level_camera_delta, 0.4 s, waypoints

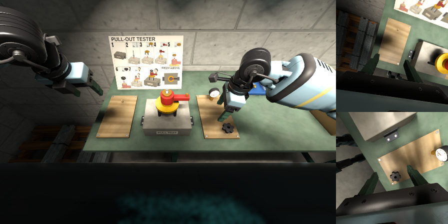R 218 390 303, -8 100 4, 21 -2 98, 80. L -276 289 303, -2 94 33, 100 0 8, 68. Base. Head 0 53. Camera 542, 0 80 60, 100 0 0

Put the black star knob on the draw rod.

R574569485496465491500 L500500500
